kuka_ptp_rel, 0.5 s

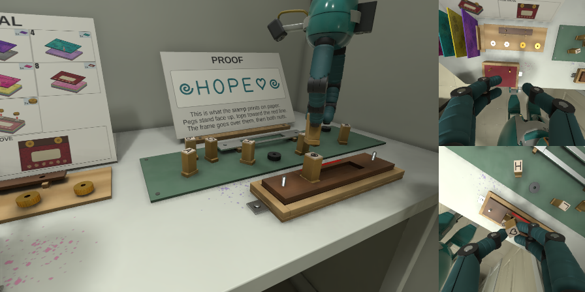R joints 127 92 -110 120 -71 73 -77, 401 -294 916, -10 6 -99, 56 -82 -10, 11, tips 0 -15 145, 12 16 147, -12 11 145. L joints 116 64 -63 109 -70 102 -15, 436 137 1057, 0 0 -100, 0 -100 0, 34, tips 0 26 145, 12 -25 146, -12 -25 146. Torso joints 421. Base. Camera 186 -39 991, 84 -39 -38, -42 -91 0

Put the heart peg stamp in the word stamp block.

R: PTP_REL {A1 -2.52, A2 -1.12, A3 -3.05, A4 0.96, A5 -4.23, A6 -1.04, A7 -27.08}
R: GRIP(0.0)
L: PTP_REL {A1 0.20, A2 0.03, A3 0.10, A4 -0.02, A5 0.09, A6 0.13, A7 0.05}
L: GRIP(34.2)
SET_torso({t1 -0.9})
